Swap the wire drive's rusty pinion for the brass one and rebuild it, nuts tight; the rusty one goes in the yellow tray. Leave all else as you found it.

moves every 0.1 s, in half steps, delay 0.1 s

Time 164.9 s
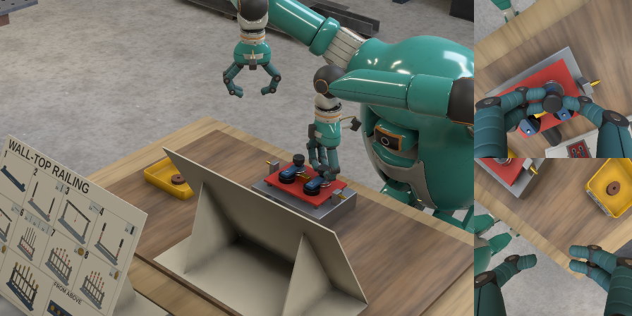C531 R510722690500600501400500495044t500469629i512530631m488530631e505679763 L551744634501600500529500404021t500520630i512482631m488482631e613675593

L500500500500520500500t500496497i500503498m500503498
L500500498500538500500t500492496i500504497m500504497
L500500500500570500500t500492496m500505497
L500500500500600500500t500492496i500506497m500507497
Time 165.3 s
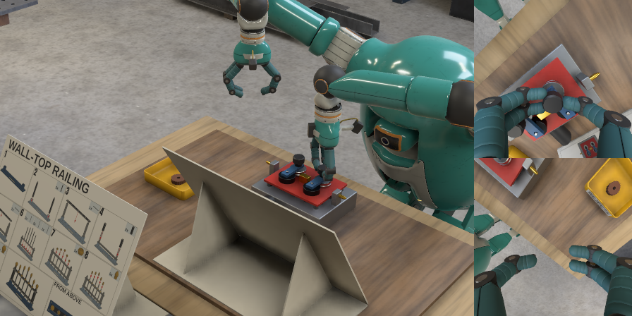C531 R510722690500600500400500495044t500469629i512530631m488530631e505679763 L551744634500600500506500400019t500520629i512484630m488483631e613676592

L500500500500616500500i500506498e497518492
L500500500500618500500
L500498500500618500500
L500498500500618498500
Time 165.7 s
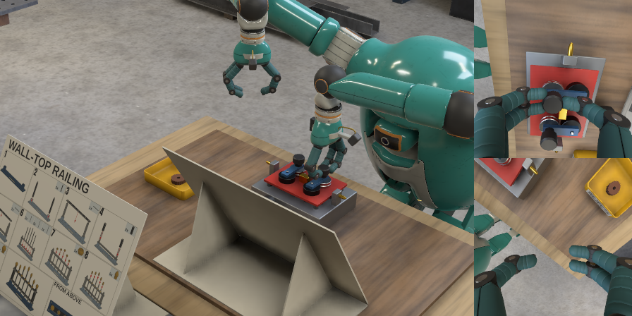C531 R510722690500600500400500495044t500469629i512530631m488530631e505679763 L551744634500600499436499423019t500519629i512484630m488484630e612681590

L500500500500618498500
L500500500500618500500e499518492
L502500498500620500500
L502500498500618500500
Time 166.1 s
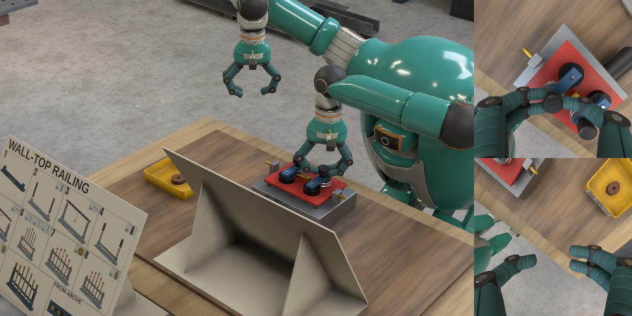C531 R510722690500600500400500495044t500469629i512530631m488530631e505679763 L551744635500600500401500513019t500520629i512484630m488484631e610686588

L500500498500618500500
L500500498500618500500e498514496
L502500498500618498500
L502500498500618498500
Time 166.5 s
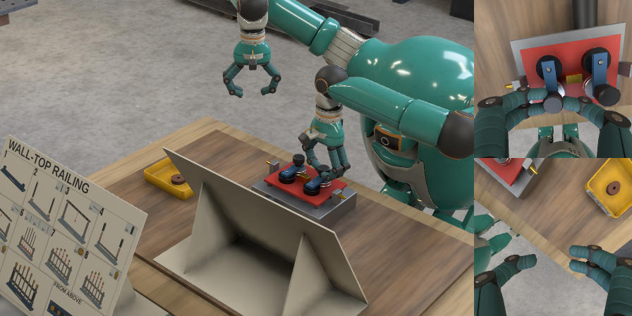C531 R510722690500600501400500495044t500469629i512530631m488530631e505679763 L551744635499600500449500586019t500520629i512484630m488484631e610690587

L500500498502616498500
L500500496502618500500
L500500496500618500500e498516496
L500500496500618500500
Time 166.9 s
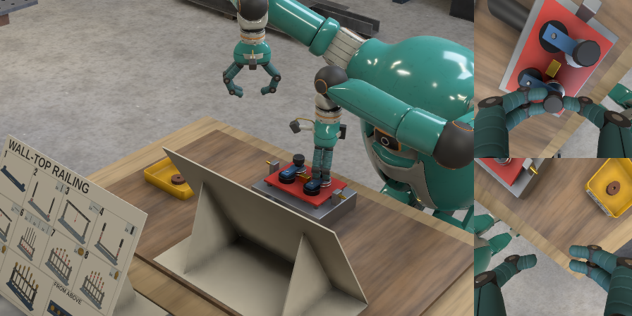C531 R510722690500600500400500495044t500469629i512530631m488530631e505679763 L551744635499600501535499594019t500520629i512485630m488484631e608696586

L500500496500618498500
L500500496500618498500
L500500496500618500500e496512500
L500500496500618500500
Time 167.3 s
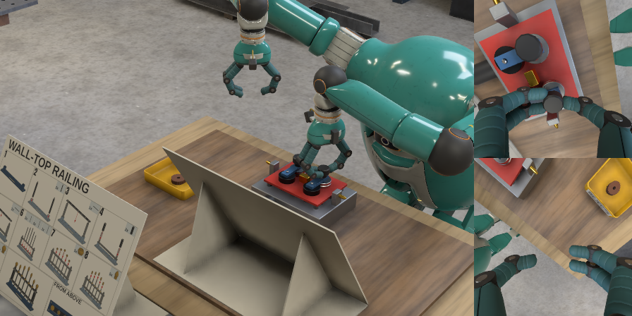C531 R510722690500600500400500495044t500469629i512530631m488530631e505679763 L551744635500600501595499531018t500520629i512485630m488484631e607700586

L500500496500618498500
L500500496500610498500
L500500496500568500500
L500500496500524500500
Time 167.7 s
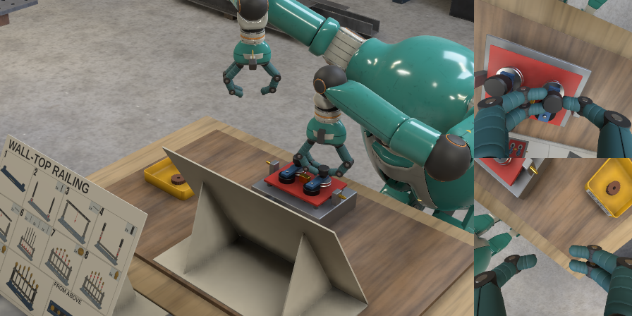C531 R510722690500600500400500495044t500469629i512530631m488530631e505679763 L551744635501600500587500451018t500520629i512484630m488484631e606703586

hold
hold
L500500500500500500500
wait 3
L500500498500494500500t500494498m500505498
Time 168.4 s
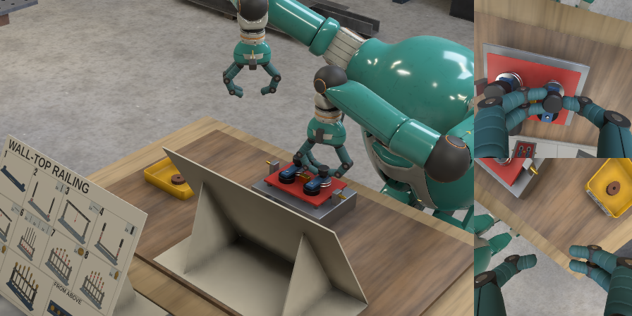C531 R510722690500600500400500495044t500469629i512530631m488530631e505679763 L551744635500600500584500446018t500519629i512484630m488484631e605703586

L500500496500488500500t500497499i500502499m500502499
L498500496500478500500t500501500i500499500m500499500
L498500496500462500500t500502500i500498500m500498500
L500500498500430500500t500503500i500497500m500497500e508478499
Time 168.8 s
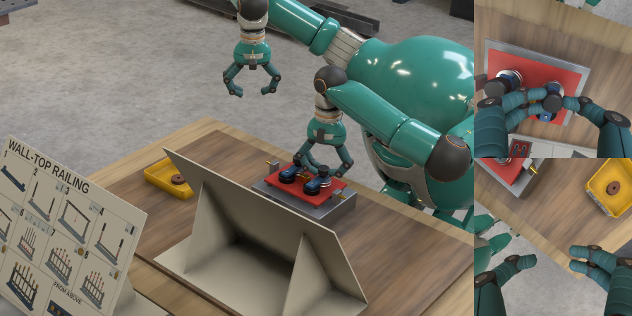C531 R510722690500600500400500495044t500469629i512530631m488530631e505679763 L551744635500600500588500452019t500520629i512484631m488483631e606703586

Re500500500 L500500498500400500500t500503500i500497500m500497500e512460501
L500500500500386500500
L500500500500384500500e510474501
L500500500500384502500i500498500m500498500
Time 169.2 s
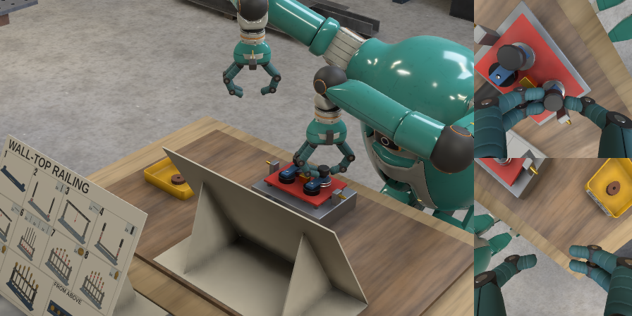C531 R510722690500600500400500495044t500469629i512530631m488530631e505679763 L551744634501600500600499509026t500523629i512480631m488480631e607698586

L500500502500384502500t500499500
L500500502500384500500
L500500500500382500500
L500500500500384502500e508474505
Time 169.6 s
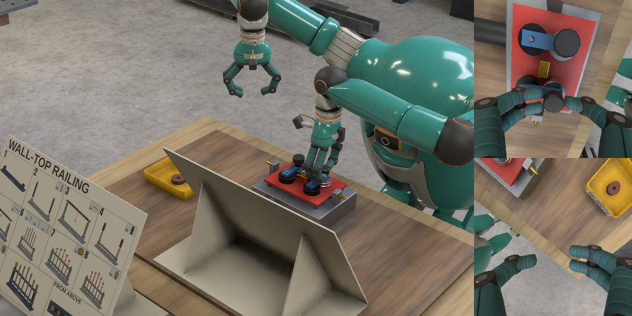C531 R510722690500600500400500495044t500469629i512530631m488530631e505679763 L551744635500600501547499588028t500523630i512478631m488479631e609694586

L500500500500384502500
L500498500500384500500
L500500500500384500500
L500500500500382500500
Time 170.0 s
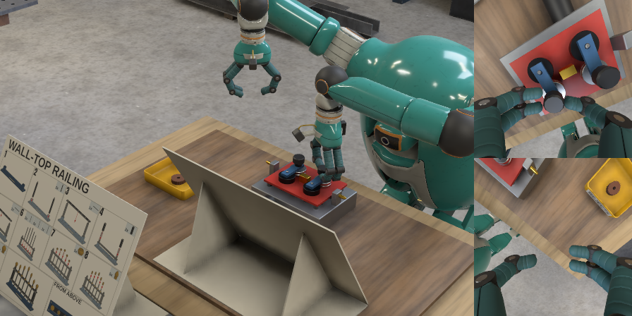C531 R510722690500600500400500495044t500469629i512530631m488530631e505679763 L551744634499600501461499592028t500523630i512478631m488478631e610689587

L500500500500384500500
L500500500498384500500
L500500500498384500500
L500500500500384502500
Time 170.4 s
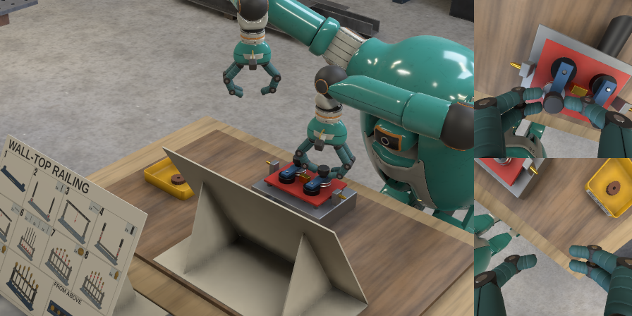C531 R510722690500600501400500495044t500469629i512530631m488530631e505679763 L551744634500600500404500528028t500523630i512478631m488478631e611685588

L500500500500382502500e505474510
L500500502500384500500
L500498502500384500500
L500500500500384500500
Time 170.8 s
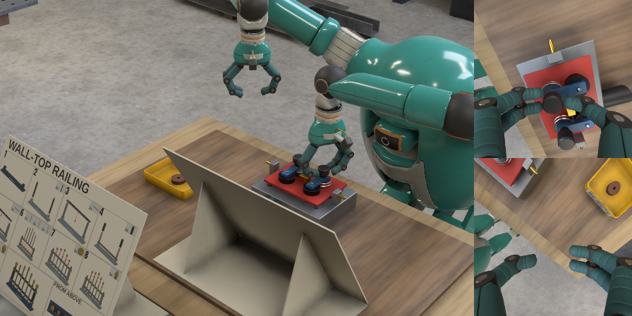C531 R510722690500600501400500495044t500469629i512530631m488530631e505679763 L551744634500600499418499443028t500523630i512478631m488478631e612681590

L500500500500384500500e505474512
L500500500500384500500
L500500500498384500500
L500500502498384500500
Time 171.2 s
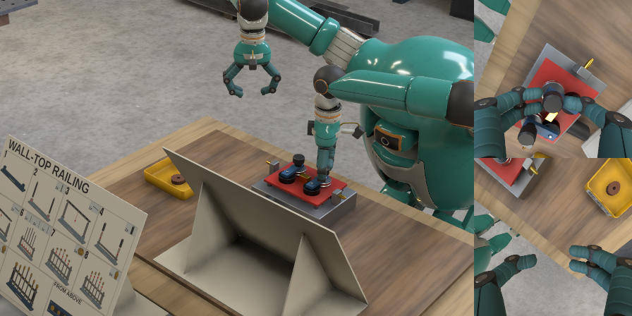C531 R510722690500600501400500495044t500469629i512530631m488530631e505679763 L551744634500600500481500402028t500523630i512478631m488478631e613675593

L500500502500392502500
L502500500500432500500
L500500500500476500500
hold
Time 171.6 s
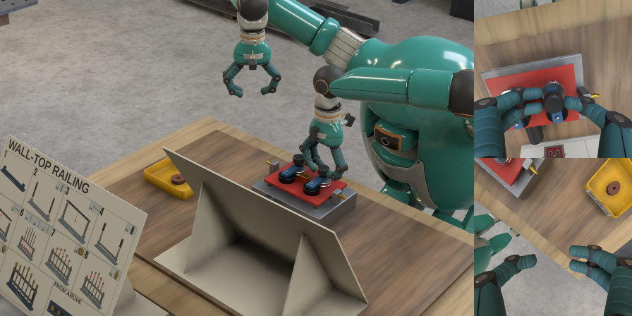C531 R510722690500600500400500495044t500469629i512530631m488530631e505679763 L551744634501600500560499420028t500523630i512478631m488478631e613672595

L500500500
Lt500495500i500505500m500505500
L500500500500502500500
L500500500t500499500i500505500m500505500
L500500500500504500500t500501500i500505500m500506500e502494502
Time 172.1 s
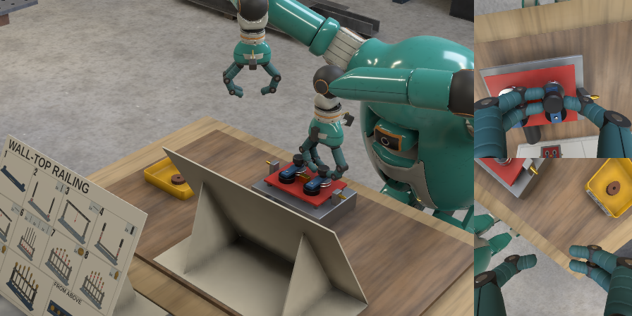C531 R510722690500600500400500495044t500469629i512530631m488530631e505679763 L551744634501600500561499421022t500521630i512481631m488481631e613672595

L500500500500508500500i500505500m500501500
L500500500500520500500t500497498i500503498m500503498
L500500500500536500500t500489494i500508495m500508495
L500500498500570500500t500482489i500513492m500514492
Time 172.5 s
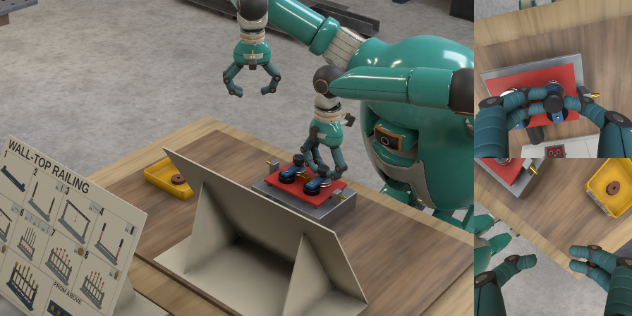C531 R510722690500600500400500495044t500469629i512530631m488530631e505679763 L551744635501600500555499416020t500522630i512485631m488484631e613671595

L500500500500602500500t500484490i500512493
L500498500500614500500t500484491i500513493
L500498500500616498500t500483490i500514492m500515492e497520490
L500498500500616498500
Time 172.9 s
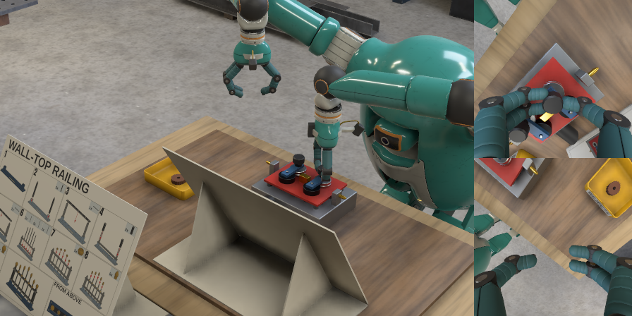C531 R510722690500600500400500495044t500469629i512530631m488530631e505679763 L551744634500600499490499401017t500519629i512485630m488485630e612676592

L500498500500616500500t500481489i500516492m500517492
L500498500502616500500
L500498500500616500500e497520492
L500498500500616500500
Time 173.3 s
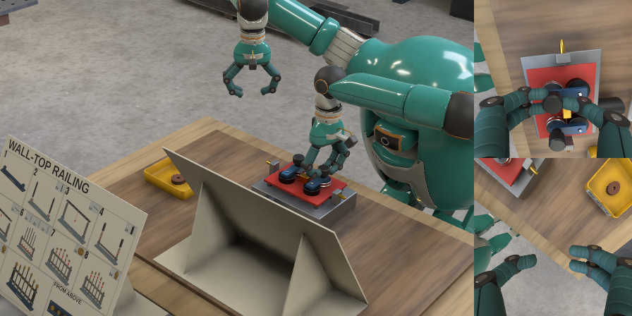C531 R510722690500600500400500495044t500469629i512530631m488530631e505679763 L551744634500600499423499436016t500519629i512486630m488485630e611682590

L502498500500618500500
L502498498500618498500e497518494
L502498498500616498500
L500500498500616500500
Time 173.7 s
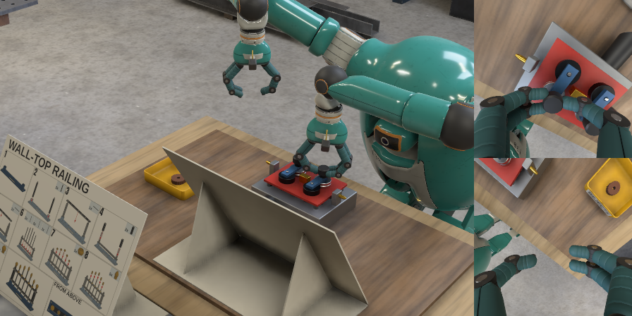C531 R510722690500600500400500495044t500469629i512530631m488530631e505679763 L551744635500600500405500530016t500519629i512486630m488485631e611686588

L502500498500618500500
L502500498500616500500e499518494
L502500498500616500500
L502498496500616500500
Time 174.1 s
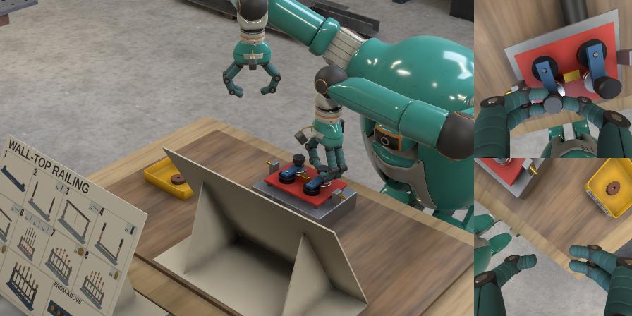C531 R510722690500600500400500495044t500469629i512530631m488530631e505679763 L551744635499600500463500593016t500519629i512486631m488486631e609691587

L500498496500616498500e494518497
L500500496500616498500
L500500496500618500500e496516498
L500500496500618500500
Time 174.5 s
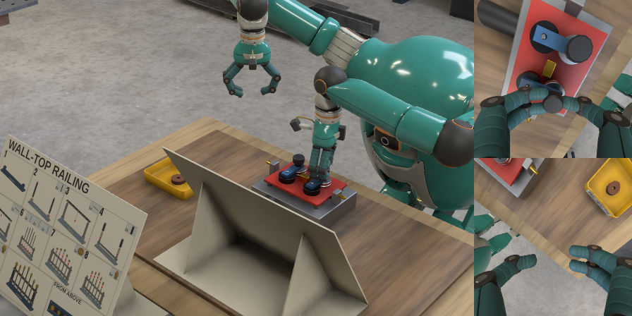C531 R510722690500600500400500495044t500469629i512530631m488530631e505679763 L551744635500600501548500588016t500519629i512486631m488486631e608695586

L500500496500618498500
L500500496500618498500e494516499
L500498496500612498500
L500500500500470500500
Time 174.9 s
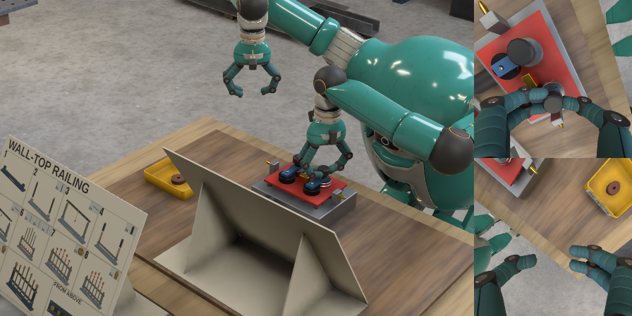C531 R510722690500600500400500495044t500469629i512530631m488530631e505679763 L551744635500600500598500519016t500519629i512486631m488486631e607699586

hold
hold
Li500515491m500517490
hold
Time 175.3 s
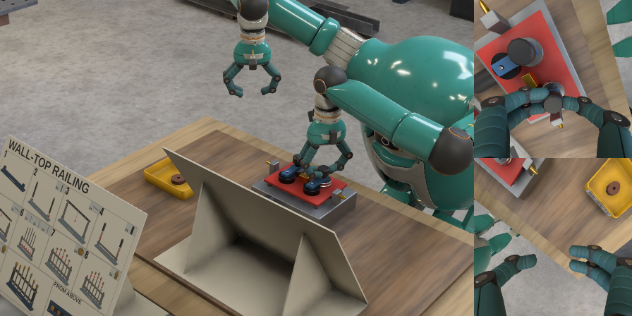C531 R510722690500600500400500495044t500469629i512530631m488530631e505679763 L551744635500600500595500530016t500519629i512486630m488485631e607699586

Lt500487493i500510495m500512494
L500500498500496500500t500497499i500503499m500503499
Lt500501500i500499500m500499500
Lt500502500i500498500m500498500
Lt500503500i500497500m500497500
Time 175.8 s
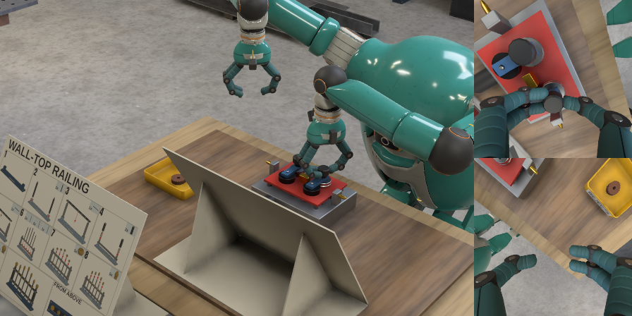C531 R510722690500600500400500495044t500469629i512530631m488530631e505679763 L551744635500600500595500531019t500521630i512485631m488484632e607699586

Lt500505500i500493500m500494500
L500500500500498500500t500513499i500484499m500487499
Lt500509500i500483499m500489499
L500498500t500504499i500491499
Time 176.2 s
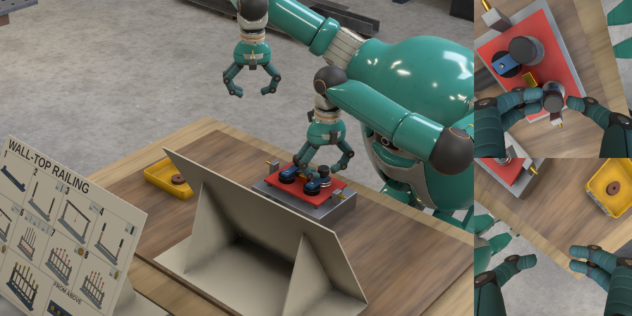C531 R510722690500600500400500495044t500469629i512530631m488530631e505679763 L551744635500600500595500532037t500529630i512475631m488475631e607699586

L500490500t500499500i500498500
L500480500i500502500
L500472500
L500470500
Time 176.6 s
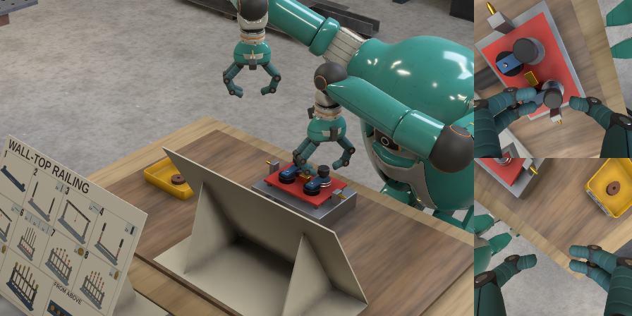C531 R510722690500600500400500495044t500469629i512530631m488530631e505679763 L551741635500600500595500532043t500531629i512470630m488470631e607698586

L500478500
L500486502
L500492500
hold
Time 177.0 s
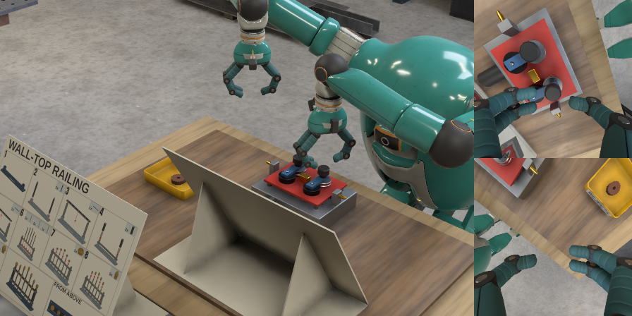C531 R510722690500600500400500495044t500469629i512530631m488530631e505679763 L551737635500600500595500532043t500530629i512470630m488470631e607696587

L500500500
hold
Rt500496502i500506504m500505504 L500496500t500504502i500494504m500495504
Rt500493509i500514515m500514515 L504482498t500508509i500486516m500486515e512474501
Rt500479516i500520515m500520515 L517468493t500521516i500480516m500480515e522460500
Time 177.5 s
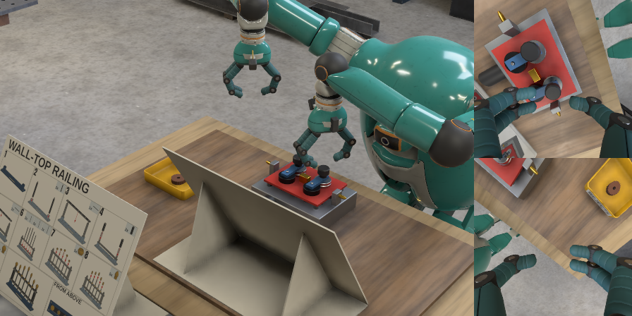C531 R510722690500600501400500495048t500467631i512533633m488533633e505679763 L551736635500600500595500532048t500532631i512467633m488468633e607695587

Rt500474513i500520510m500520510 L542462482t500527513i500480510m500479510e543468486
Rt500474506i500523503m500523503 L567464468t500526507i500477503m500477503e567480472
Rt500476502i500524501m500524501 L584474459t500523502i500476501m500476501e581492465
Rt500484500 L592482456t500517499i500482500e589496468
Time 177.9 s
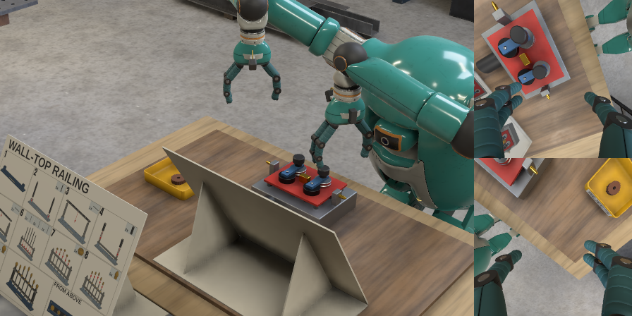C531 R510722690500600501400501495105t500438646i512560647m488561647e505679763 L562728630500600500595500532106t500562647i512439647m488439647e616688584

Rt500493500 L594486456t500509499e597500471
Rt500497499 L594488456500498498500t500504499e602500477
L592486456t500501500e604500485
L584486461e597502493
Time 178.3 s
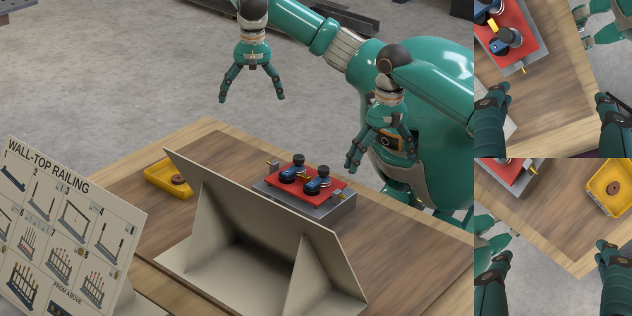C531 R510722690500600500400500495126t500426646i512574647m488574647e505679763 L583725620500600501594500533126t500575646i512426647m488426647e638688577

Rt500499500 L571490468e582502499
L554492475
L538494481
L523496488
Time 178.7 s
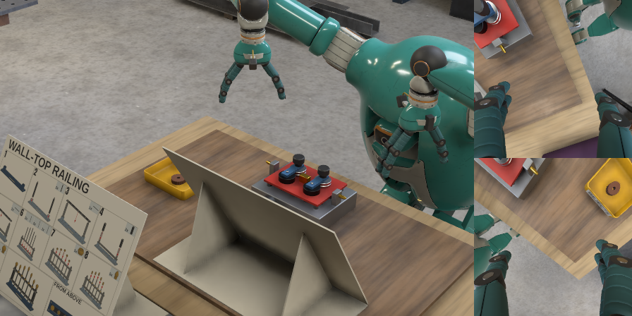C531 R510722690500600500400500495126t500425645i512574647m488574647e505679763 L597723613500600501594500533126t500575646i512426647m488426647e657688577

L510500495
hold
hold
hold
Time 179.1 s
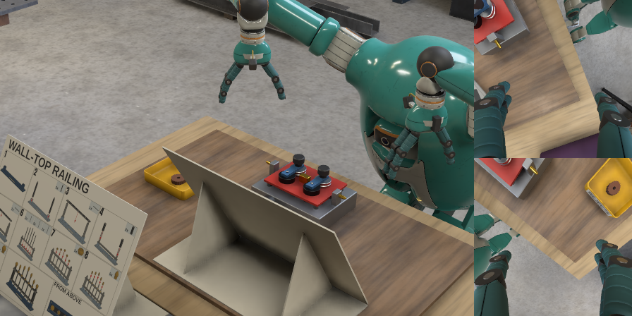C531 R510722690500600500400500495126t500425646i512574647m488574647e505679763 L599723612500600501595500533126t500575646i512426647m488426647e661689577

hold
hold
hold
hold
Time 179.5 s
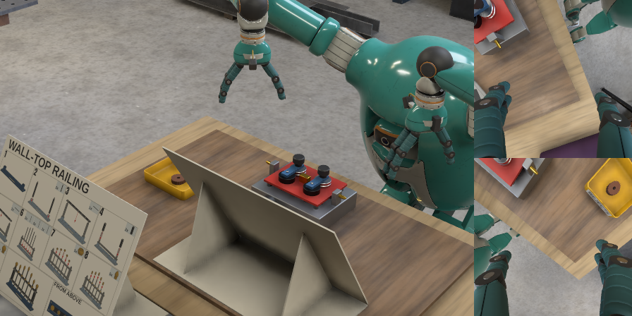C531 R510722690500600500400500495126t500425646i512574647m488574647e505679763 L599723612500600501594499533126t500575646i512426647m488426647e661689577

hold
hold
hold
hold
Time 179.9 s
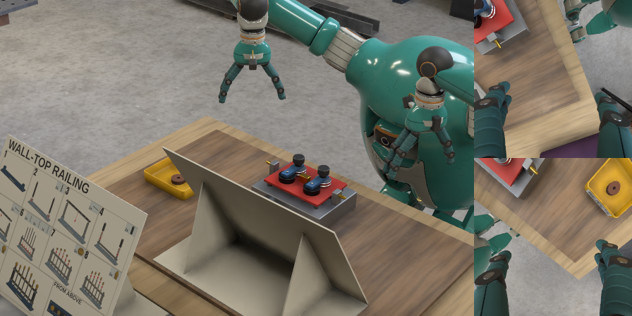C531 R510722690500600500400500495126t500425646i512574647m488574647e505679763 L599723612500600501594499533126t500575646i512426647m488426647e661689577

done
